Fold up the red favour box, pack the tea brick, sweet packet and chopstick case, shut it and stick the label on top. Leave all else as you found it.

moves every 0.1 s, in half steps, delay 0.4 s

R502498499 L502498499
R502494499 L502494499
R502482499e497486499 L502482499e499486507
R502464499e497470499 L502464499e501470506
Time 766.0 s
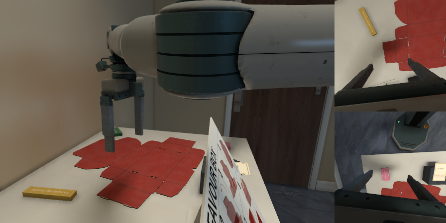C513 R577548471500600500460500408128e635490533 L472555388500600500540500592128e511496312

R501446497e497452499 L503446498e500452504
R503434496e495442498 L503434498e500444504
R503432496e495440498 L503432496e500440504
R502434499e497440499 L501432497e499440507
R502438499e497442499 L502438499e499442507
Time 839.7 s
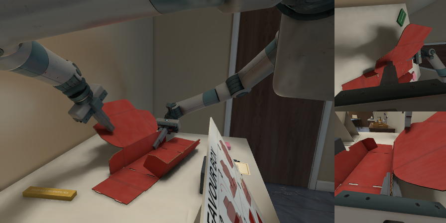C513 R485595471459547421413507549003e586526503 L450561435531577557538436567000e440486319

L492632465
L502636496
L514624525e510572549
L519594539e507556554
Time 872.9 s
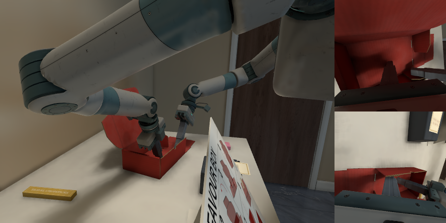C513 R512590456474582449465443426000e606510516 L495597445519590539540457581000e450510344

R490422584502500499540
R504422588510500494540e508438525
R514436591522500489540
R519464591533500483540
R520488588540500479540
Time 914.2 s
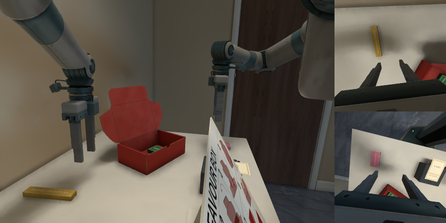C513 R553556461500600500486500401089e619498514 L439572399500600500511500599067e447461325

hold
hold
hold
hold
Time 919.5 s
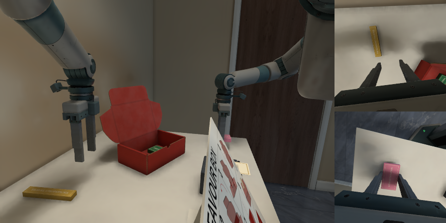C513 R564588484500600500486500401054e643504511 L439572399500600500511500599067e447461326

R380440441500522500500
R379448440500522500500
R377458438500522500500
R375468435500522500500
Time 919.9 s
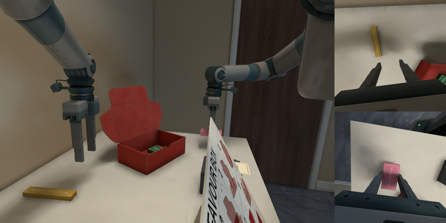C513 R549579478500600500477500403054e630506511 L439572399500600500511500599067e447461326

R370478434501522501500
R372488433501522501500
R372494433501524501500
R373502431500524503500
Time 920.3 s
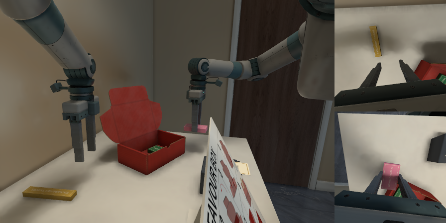C513 R530571469500600500465500406054e608507509 L439572399500600500511500599067e447461325

R373508431500524503500
R375514430500522503500e382504417
R377520433500522503500e388502411
R394532441500518503500e407506417
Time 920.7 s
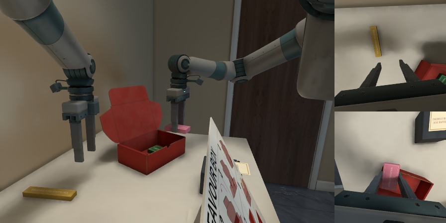C513 R510569458501600500454501411054e586509500 L439572399500600500511500599067e447461325

R416546454500516503500e428514424
R449568471e459528442
R476586487e483538457
R494594497e499540470
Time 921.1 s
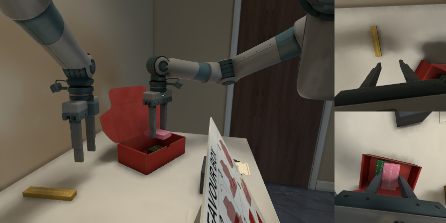C513 R490572447500600500443500418054e568510488 L439572399500600500511500599067e447461325

R501592501
R501576501
R503560500
R503536500
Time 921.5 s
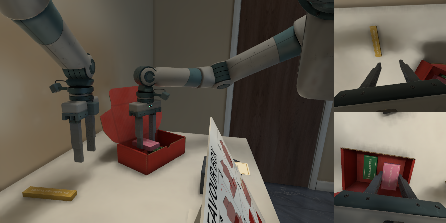C513 R481583443500600500439500421054e559513477 L439572399500600500511500599067e447461325

R503518500500500500518
hold
hold
R503498500
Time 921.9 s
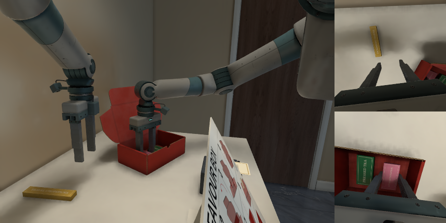C513 R481595443500600500439500421054e560519474 L439572399500600500511500599067e447461325

hold
hold
hold
hold
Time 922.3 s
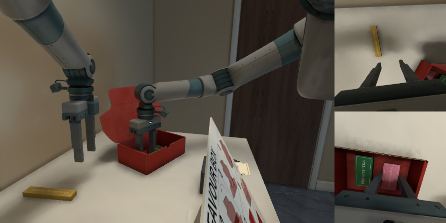C513 R481597443500600500439500421054e560520473 L439572399500600500511500599067e447461325

hold
R504498501
R506498503
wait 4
R503466500 L472492483
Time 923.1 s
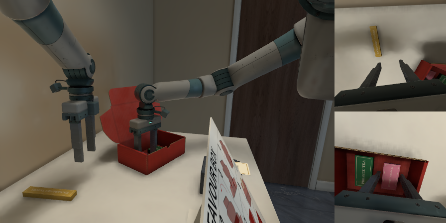C513 R481597443500600500439500421072e560520473 L439572399500600500511500599067e447461325

R503432500 L439490467
R503390500 L408500450500502500500
R507372504500498500500 L399520443
R521380533500484500500e505440548 L400546444e499542487
R542404568501468499497e529442567 L410560451
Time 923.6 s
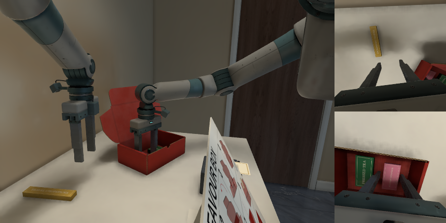C513 R481596443500600500439500421072e560520474 L438572399500600500511500599067e447461325

R560428601501452499500e553446582 L439550467
R570444617499444499496e570452585 L469528483
R574450624499438499500
R574450626499434499496 L500500497
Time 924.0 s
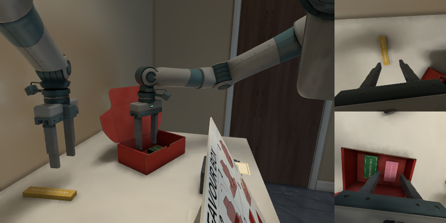C513 R481579444499600500440500420072e560513479 L423574391500600500511500599067e447465320

R573452628500430500500
R567454628500428500500
R560458626501424499500
R550462622501422499500
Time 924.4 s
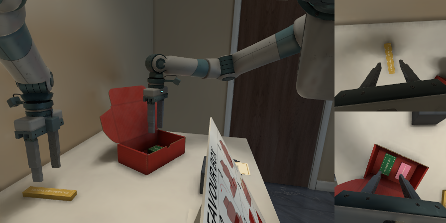C513 R491568460499600500464500407065e570505492 L415580387500600500512500599067e447469320

R537466615501420499500
R523470609500420500500
R505474599500422500500
R488480593500422500500
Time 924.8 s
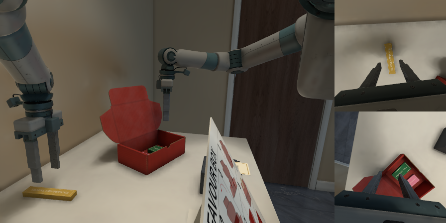C513 R501562480499600500502500400061e584497503 L415581387500600500512500599067e447469320

R465484585500420500500
R451488573501424501500e445468484
R459492552503444500500e449476483
R474494528
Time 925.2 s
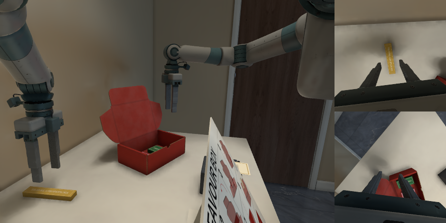C513 R505557498500600500544500410061e590491508 L415580387500600500512500599067e447469320

hold
R500496503501496501500
R503498500
hold
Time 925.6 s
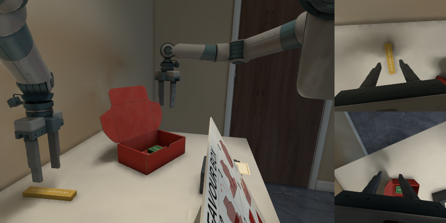C513 R499555510500600499575499434061e585487507 L415581387500600500512500599067e447469320

hold
hold
hold
R501498496 L503496500
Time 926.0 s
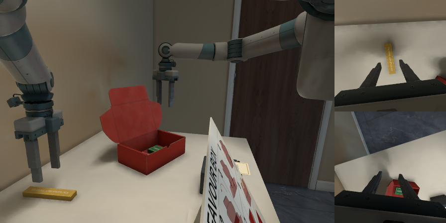C513 R498555512500600500579500439061e583486507 L415580387500600500512500599067e447469320

hold
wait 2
R503498500
hold
hold
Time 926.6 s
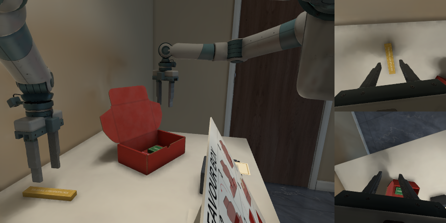C513 R498555511500600500579500439061e583486507 L415580387500600500512500599067e447469320

L504526499500500500496
L504552499
L506572497
L503570500
L503564500
L503556500e507536527
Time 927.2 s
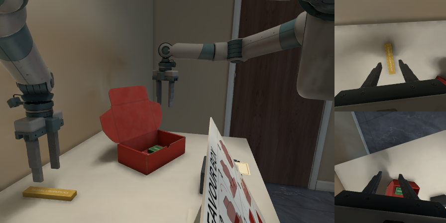C513 R498555511500600500579500439061e583486507 L415582387500600500512500599063e447470320

L501538499e504528524
hold
hold
L503500500500500500467
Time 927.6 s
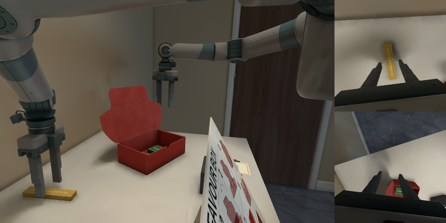C513 R498555512500600500579500439061e583486507 L415593387500600500512500599063e447477323

R501498499
hold
hold
hold
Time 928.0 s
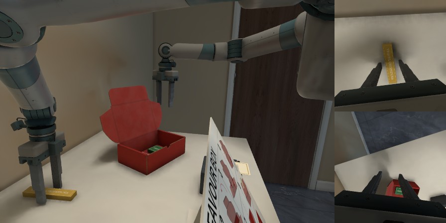C513 R498555511500600500579500439061e583486507 L415597387500600500512500599058e448480325

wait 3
L503494497
L503480497
L501460499
L503446500
L503440500
L504456499
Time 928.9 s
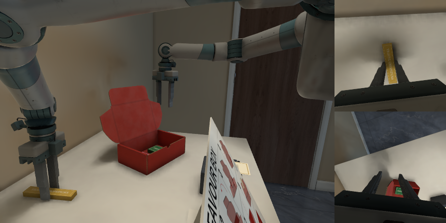C513 R497555511500600500579500439061e583486506 L415597387500600500512500599032e448480325

hold
hold
hold
hold
